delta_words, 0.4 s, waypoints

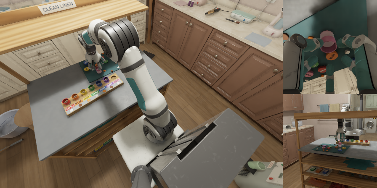R -355 594 632, -17 97 19, -69 -26 68, 53, tips 0 -34 146, 33 -10 146, 20 27 146, -20 28 146, -33 -11 146. Base. Camera 676, 0 85 52, 100 0 0

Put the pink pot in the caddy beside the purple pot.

R down 28 near 1 tipright 1 close 6t500504500i496501500m497497500r502497500l504502500
